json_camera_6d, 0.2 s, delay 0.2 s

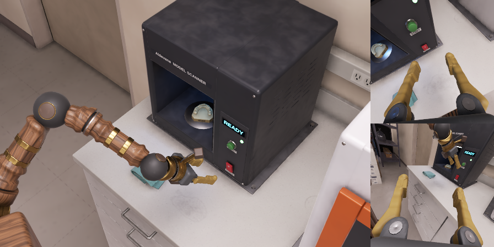R -40 407 1139, -17 -72 68, 99 -12 12, 100. L 56 138 1367, 65 12 75, 52 65 -56, 58. Camera 1334, -2 -64 -77
{"right": {"position": [-0.040, 0.407, 1.139], "rotation": [0.003, -0.687, -0.726, 0.986, -0.121, 0.118], "gripper": 0.100}, "left": {"position": [0.056, 0.138, 1.367], "rotation": [0.554, -0.751, -0.359, 0.517, 0.649, -0.558], "gripper": 0.058}}

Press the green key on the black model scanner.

{"right": {"position": [-0.040, 0.407, 1.139], "rotation": [0.003, -0.687, -0.727, 0.986, -0.120, 0.118], "gripper": 0.100}, "left": {"position": [0.054, 0.139, 1.367], "rotation": [0.560, -0.747, -0.357, 0.518, 0.653, -0.553], "gripper": 0.100}}
